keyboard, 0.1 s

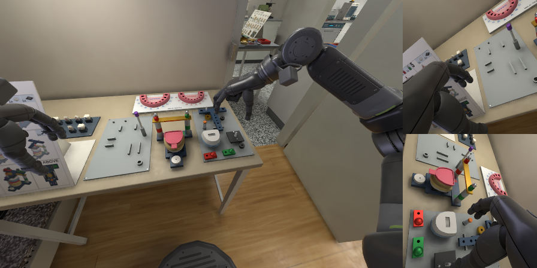R 111 267 353, 1 100 0, -94 0 34, 87, tips 15 -5 125, 24 98 125, 6 98 125, -10 40 66, -21 39 59. L -304 233 165, 0 100 1, 36 1 -93, 74, tips 15 -2 124, 24 -91 126, 7 -92 125, -10 -40 66, -21 -39 59. Base. Camera 1246, 3 72 69, 100 -4 0

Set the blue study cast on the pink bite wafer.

R> a7 f10 w1 q4 x1
